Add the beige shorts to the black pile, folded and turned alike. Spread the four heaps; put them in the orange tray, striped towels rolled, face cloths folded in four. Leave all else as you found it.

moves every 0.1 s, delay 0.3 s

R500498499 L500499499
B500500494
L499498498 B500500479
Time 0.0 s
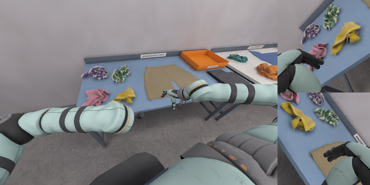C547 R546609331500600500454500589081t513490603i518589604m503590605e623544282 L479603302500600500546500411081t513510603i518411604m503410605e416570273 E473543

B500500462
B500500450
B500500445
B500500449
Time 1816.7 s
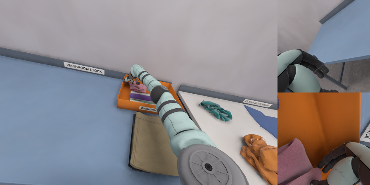C534 R502605430534576556406532513023t512521604i518556605m503557605e539561338 L366561219488598512569517429036t513485605i517437605m503437605e416527128 E454523

Rt500504500i500495500m500495500
Rt500504500
Rt500505500
Rt501505500
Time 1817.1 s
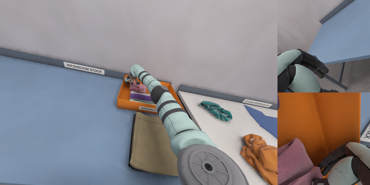C534 R502605430534576556406532513014t512525604i518550605m503551605e539561338 L366561219488598512569517429036t513485605i517437605m503437605e416527128 E454523

Rt501505499i500496499m500498499
Rt502517494i499487495m500493497
Rt503525489i499481492m501490496
Rt503520492i499486494m501492497
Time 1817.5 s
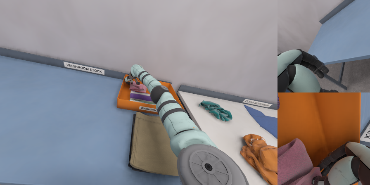C534 R502605430534576556406532513008t512528605i518547606m503548605e539561338 L366561219488598512569517429036t513485605i517437605m503437605e416527128 E454523

R502498498t502516494i500489496m501494498
R503498498t502513496i500492497m500495498
R503497498t501510497i498494498m500496498
R502496498t500508498i498495499m499496499
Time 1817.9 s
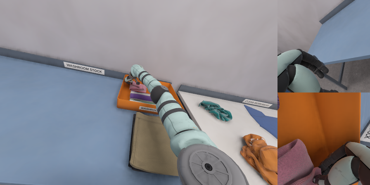C534 R502605430534576556406532513002t512530604i517544605m504546605e539561338 L366561219488598512569517429036t513485605i517437605m503437605e416527128 E454523

R502496498t501506498i500496499m500497499
R502496497t501505499
R502495497i500497499
R502495498t500505499
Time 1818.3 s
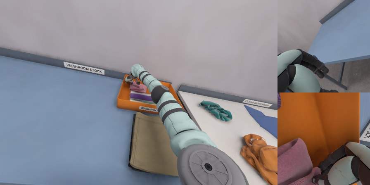C534 R503605430534576556406532513003t513529605i517544606m504545605e539560338 L366561219488598512569517429036t513485605i517437605m503437605e416527128 E454523

R501496498
R501497498t500504499i500497499
R501497498i500498499
hold
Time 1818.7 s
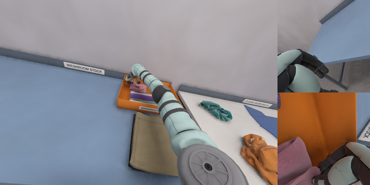C534 R503604430534576556406532513004t513528605i518544606m504545606e540560338 L366561219488598512569517429036t513485605i517437605m503437605e416527128 E454523

hold
hold
Rt500503499
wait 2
R501499497
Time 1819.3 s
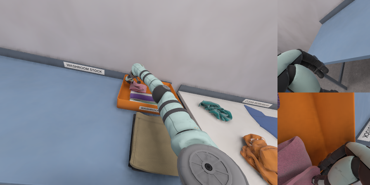C534 R503603430534576556406532513004t513528605i518545606m504545605e540560338 L366561219488598512569517429036t513485605i517437605m503437605e416527128 E454523

Rm500499500
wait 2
R502494498501500502500
R504490498501500504500
R504489498501500504500
